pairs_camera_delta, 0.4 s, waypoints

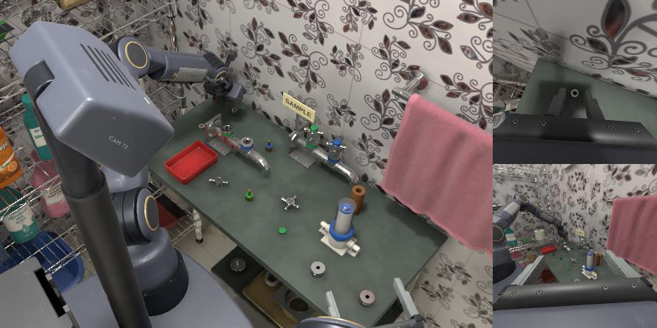R 203 222 910, -17 -69 70, 98 -17 7, 110. L -40 -187 1608, 23 29 93, 88 36 -32, 34. Base. Camera 1123, 0 -66 -75

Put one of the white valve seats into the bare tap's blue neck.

R: position x=+0 y=+0 z=+0 | L: position x=+3 y=+12 z=+21 | base forward=+0 left=+0 turn_left=+0.0
